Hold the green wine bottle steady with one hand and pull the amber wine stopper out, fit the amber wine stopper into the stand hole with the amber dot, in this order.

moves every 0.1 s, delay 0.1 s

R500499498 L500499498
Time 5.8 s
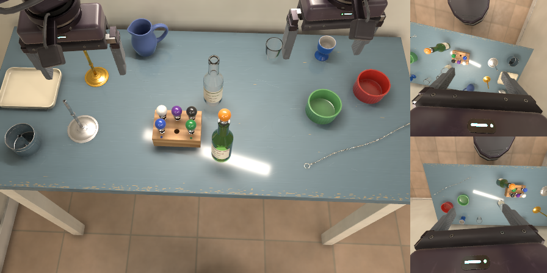C565 R549629347500600500400500493110e589555285 L450629338500600500400500493110e411548272

R500501498 L500501499
R500506499e497508503 L500506499e502508503
R500513499e497515503 L500513499e502515502
R500519499e497519502 L499520498e502520502
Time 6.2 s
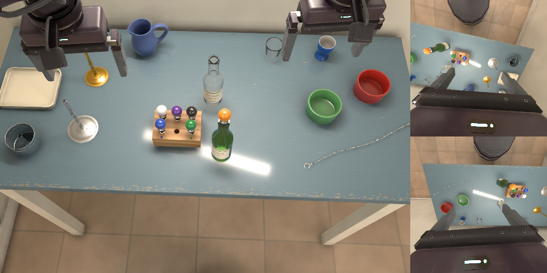C565 R549632347500600500400500493110e590558285 L450632338500600500400500493110e411551272

R499524499e498522503 L499524499e501523503
R499524498e499523503 L500524499e501524504
R500521498e498521502 L500521498e502522503
R500519498e497521502 L500519498e502521502
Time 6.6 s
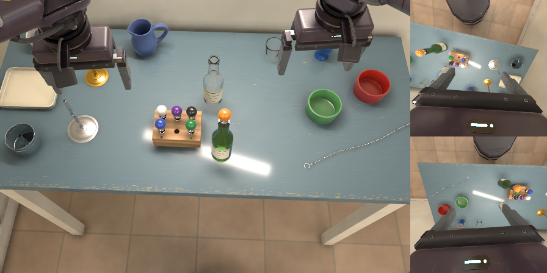C565 R549643347500600500400500493110e590568285 L450643338500600500400500493110e411561273

R499519498e497521503 L500520498e502522503
R500520499e497521503 L500520499e502521503
R500519499e497520503 L499519499e502520502
R500518499e497520502 L500517499e502520502
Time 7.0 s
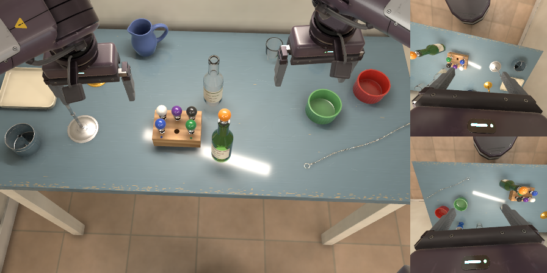C565 R549652347500600500400500493110e590577285 L450652338500600500400500493110e410570273

R499518499e497520502 L500518499e502520502
R499518498e497520502 L500519498e502520502
R500519498e497521502 L500519498e502521502
R500517499e497520502 L500516499e503520502
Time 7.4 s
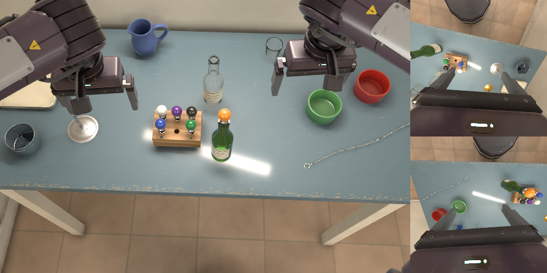C565 R549661347500600500400500493110e590586285 L450661337500600500400500493110e411579273

R500511499e496517502 L499511499e504516501
Re496508502 Le503508501
R500500498 L500501498
hold
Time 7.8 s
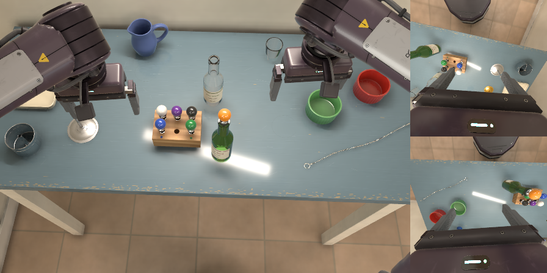C565 R549663347500600500400500493110e589590285 L450663338500600500400500493110e411582272

hold
hold
R498504499502498501470 L504500499500502500460
R495508497505496503500e509502495 L508500499500504500460
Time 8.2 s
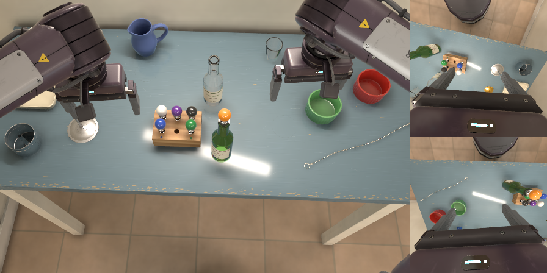C565 R548665347500600501400500492110e590590285 L450664338500600500400500494110e411582273

R493512496507493505500e515503490 L514500500500506500460
R491515495509491506500 L519499500500508500500
R490517495511490506500 L523500500500510500460
R489518495511489507500 L525500501501511500465
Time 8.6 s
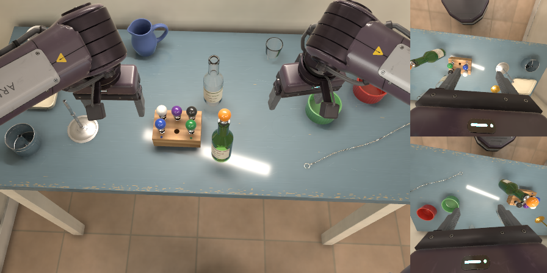C565 R545671346491599514402494479080e600594279 L458664338500600500400500507069e416582275

R489518494511489507500 L526500501501511500500
R488517494511489507500 L526500500500511500500
R488517494511489507500 L526500500500511500500e522498507
R488517494511490507500 L525500501500511499500e522498506
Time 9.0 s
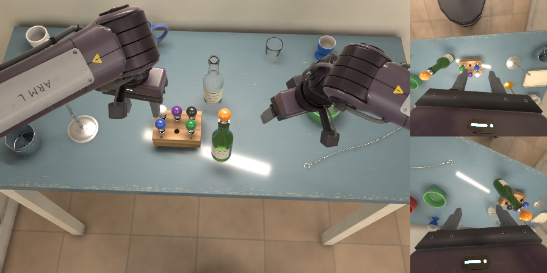C565 R540680344477593527409489461080e610602274 L471664339500600500403500524048e425581278

R488517494511490507500 L525500500500512499500
R488517494511489507500 L525501500500512500500
R488517494511489507500 L525500501500511500500
R488516494511489507500 L526500501500511500500
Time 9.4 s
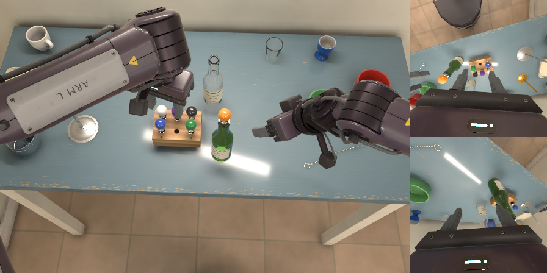C565 R534688342462585537418487444080e617612269 L482664340500600500409500541048e434581280

R488516493511489507500 L525500500500511500500
R488516493511490507500e508515491 L525500500501511499500
R487517492511490506500e505509494 L525500500501512499500
R487516493511489506500e504509496 L524500501500512500500
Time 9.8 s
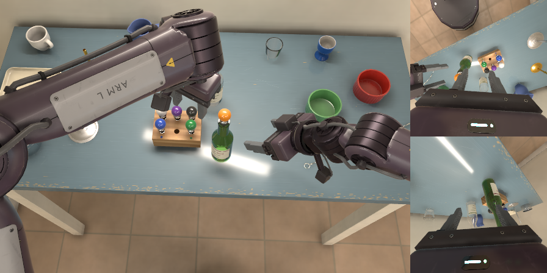C565 R529695339447573543429490430080e622619265 L494664340500600500417500556048e443582282

R488516492510489507500e502508499 L525500501500511500500
R489516493510489507500e500506503 L525500501500511500500
R489515492511490507500e497503508 L521500500500510499500
R489514492510491506500e495501512 L516500500500508499500
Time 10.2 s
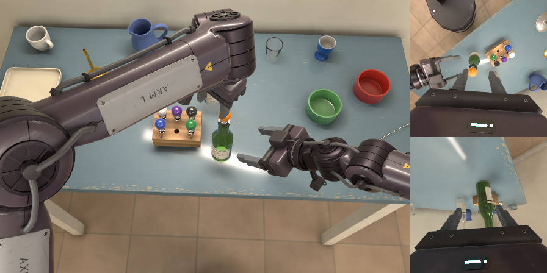C565 R524703336433560544443496418080e622622266 L506665341500600500428500570048e453584282

R492510494507493504500e494501512 L511499500501505500500
R495507496505495503500e496501509 L507500499501503500500
R497503497e497501506 L504499499500502500500
hold
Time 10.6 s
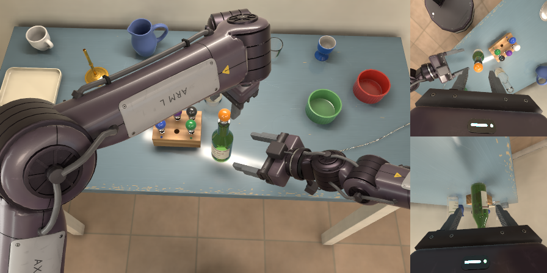C565 R522706335427553543450500414080e620622269 L510665342500600500432500574048e458585281

hold
hold
hold
L498500498
R499499498 L497499497
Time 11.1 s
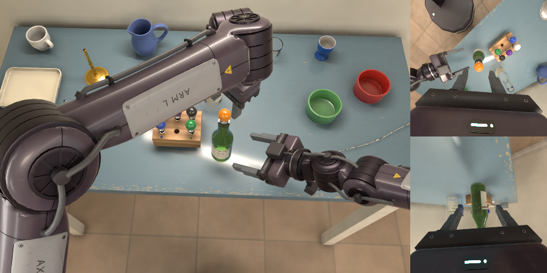C565 R522706335427553543449500414080e620622269 L510665342500600500433500574048e458585281

R498498498
hold
R499499499
hold
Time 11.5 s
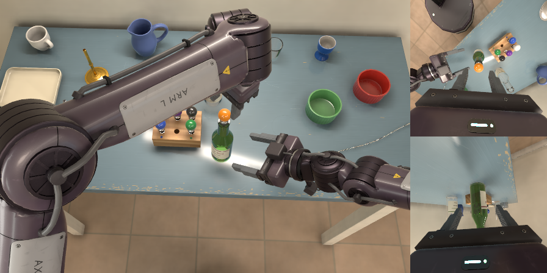C565 R521706334427553543449500414080e620622269 L509665341500600500433500574048e457584281

L499500498
R494501502e493495512 L499504498
R488502505e484489524 L499509499
R482503509e477488531 L498514500
R478504512e472490534 L498517499
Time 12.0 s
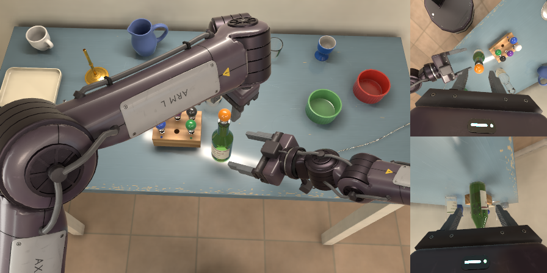C565 R517707337427553543449500414080e614618278 L509669341500600500433500574048e457586283

R476505512e474496531 L499517498
R477504511e478502525 L499516498
R482503508e482503519 L499513498
R487501506e485501514 L500510498
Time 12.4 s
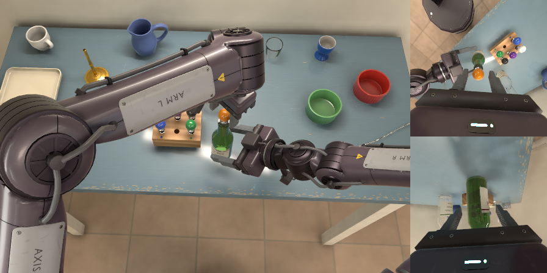C565 R508710342427553543449500414080e604617289 L509676342500600500433500574048e455589286

R493499503 L500505498
hold
R499500498
hold
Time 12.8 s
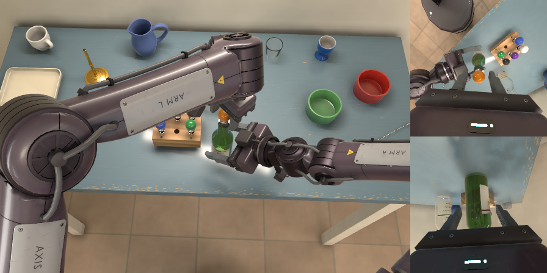C565 R506710343427553543449500414080e602617291 L509677341500600500433500574048e455589286

R499499499500499500460 L498499499500500499460
R499499499500499500460 L498499499500500499460
R499499499500500500460 L499500499500500500460
hold
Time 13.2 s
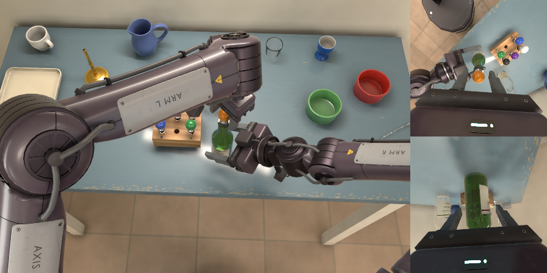C565 R506710343427553542450500413075e602617291 L509677341500600500433500574034e455589286

R500499499500500500460 L499499498500500500466
R500500499500500500460
R499500499500500500490
R499499499500500500490
R499500499500500500490
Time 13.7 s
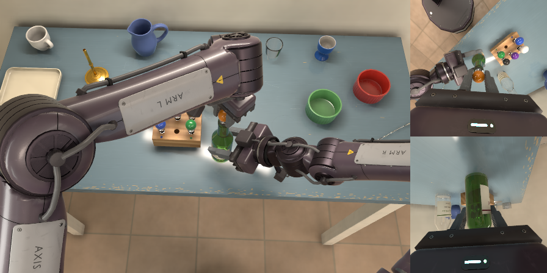C565 R506710343427553542450500413052e602617291 L509677341500600500433500574026e455589286

R499501499 L499496499
R499502499e497501503 L499493499
R500503498e495500504 L499490499
R500505498e496500504 L499487498
R500503498e495501504 L499491498
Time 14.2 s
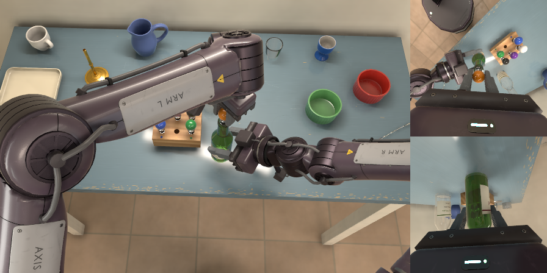C565 R506710344426553543450500413052e601616291 L509675341500600500433500574026e455588285

R500502498 L499493499
hold
L499498499
R500502498500500500500
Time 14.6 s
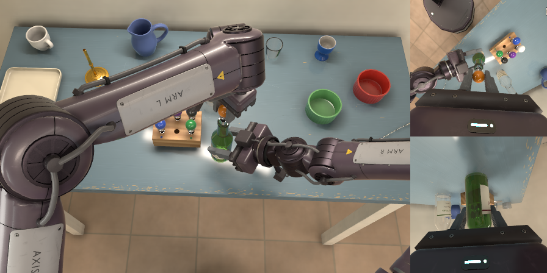C565 R506710344427553543450500413052e601616291 L509672341500600500433500574026e455587285

hold
L499498499
R500501498 L499491499
R500500498 L499483499
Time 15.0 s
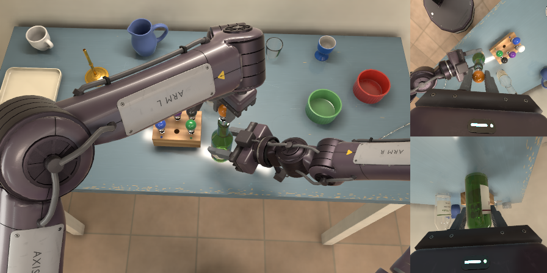C565 R506710344426553543450500413052e601616291 L509671341500600500433500574026e456587284

L496475499
L491471501
L477480507e495491493
L463496512e485495499
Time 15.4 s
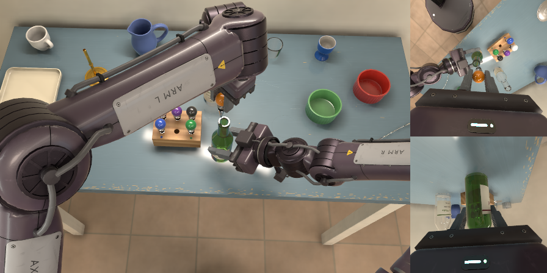C565 R506710343426552543450500413052e601616291 L504661343500600500433500574026e455582280

L459511514
L462521513
L467528511
L472531509e481518516
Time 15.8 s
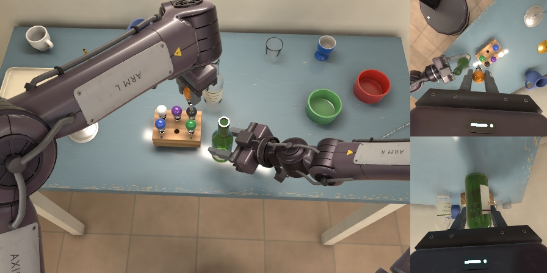C565 R506710343427553543450500414052e601616291 L488669349500600499433501574026e445584284

L478531507e482523518
L484531504e486522516
L490525502
L494518500
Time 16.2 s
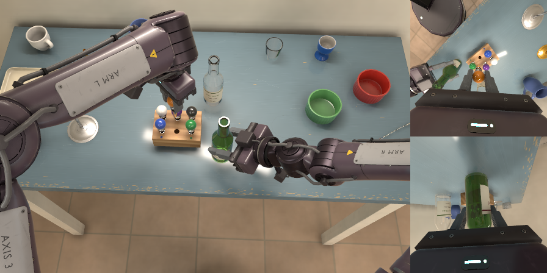C565 R506710343427553543450500413052e602616291 L481683352500600499433501574026e438592290

L497509499
hold
hold
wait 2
R499500500500500500528 L499509499
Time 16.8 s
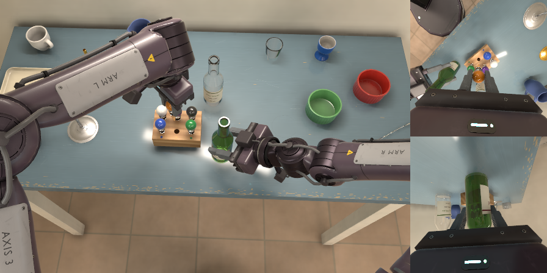C565 R506710343427553543450500413052e601616291 L480685352500600500433500574026e437594291

L499519499e497517510
L499527499
L499531499
L499527498501500500500
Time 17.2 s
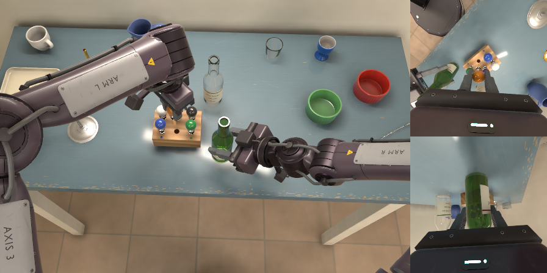C565 R506710343427553543450500414056e601616291 L480695352500600499433501574026e436601295

L499520498
L499516498
R500498497 L499514498
R506497495 L499513499e501514506
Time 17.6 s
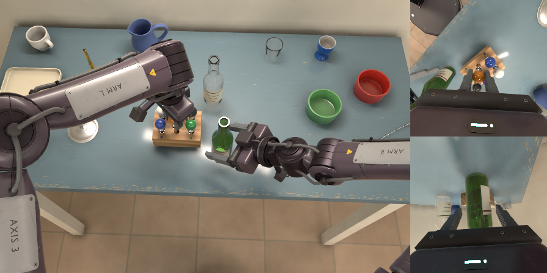C565 R506710343427553543450500413080e602616291 L480704352500600500433500574026e435605297

R513495491 L499512499e500515506
R522492486 L499509499e501512505
R530490482 L499507498e503507503
R531489481 L499506498e504507503
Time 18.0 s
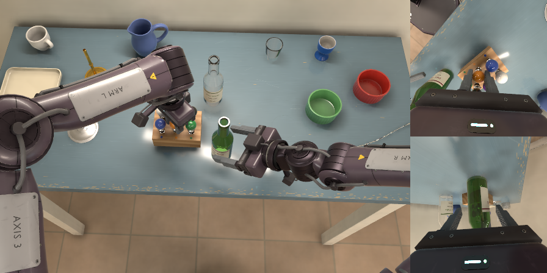C565 R514708339427553543450500414080e610614281 L480709353500600500433500574026e435610298

R529490482 L499506498e504507503
R521493486
R514496491 L498505498
R507498496
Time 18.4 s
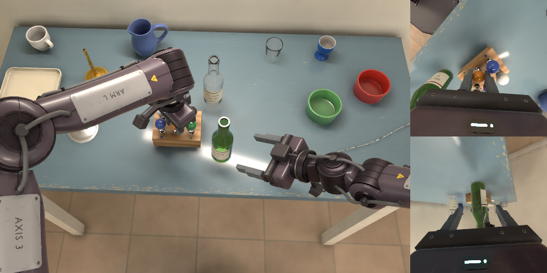C565 R525704332426553543450500414080e618613269 L480710352500600501432499574026e435610299

hold
hold
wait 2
L499499499500500500500
hold
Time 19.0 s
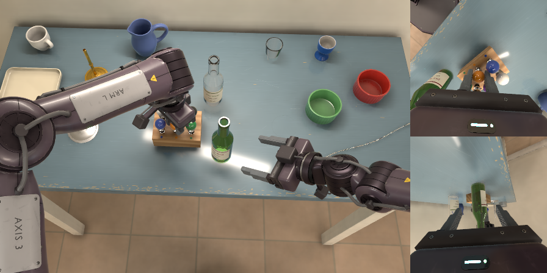C565 R526704331427553543450500413080e618613268 L480710353500600501432500574026e434610299

hold
hold
L499499498
hold
hold
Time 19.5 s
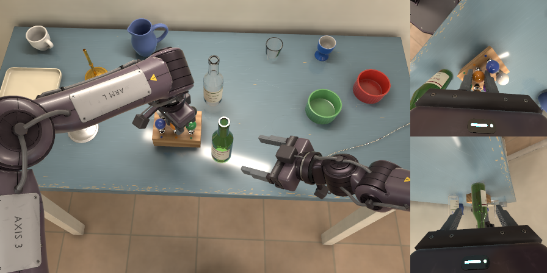C565 R526704332427553543450500413080e619613268 L480710353500600501432500574026e434610298

hold
L499499498500500500510
hold
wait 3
L499499499
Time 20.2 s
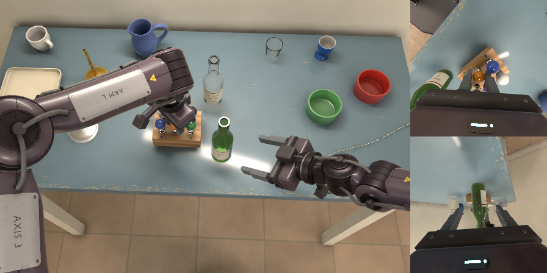C565 R526704332427553543450500413080e619613268 L480710352500600501432500574036e434610298

L499498499
L499494499499500500500
L499487499
L499475499
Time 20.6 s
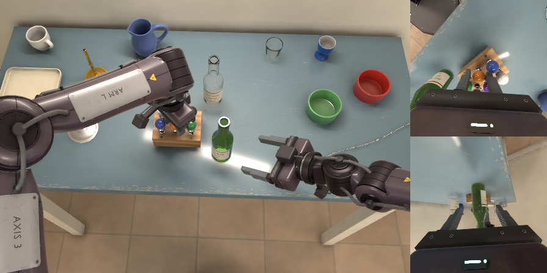C565 R526704332427553543450500413080e619613268 L480708352500600500432500574036e434609298

L499464498
L499461498
L499464498
L499473499
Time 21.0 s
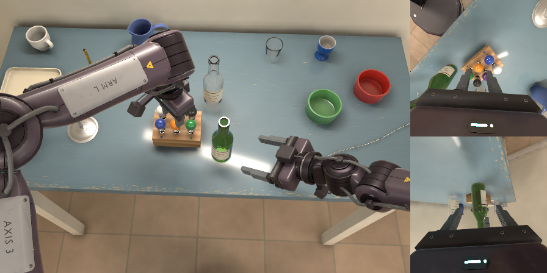C565 R526704331426553543450500413080e619613268 L480693352500600500432500574036e434601295

L499482500e507491496
L499492499
L499497499
hold
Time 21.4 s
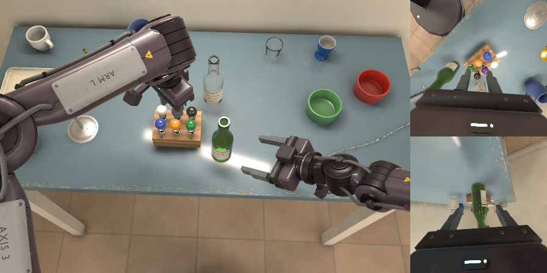C565 R526704332426553543450500413080e619613268 L480687352500600500432500574036e435598293

hold
hold
hold
hold
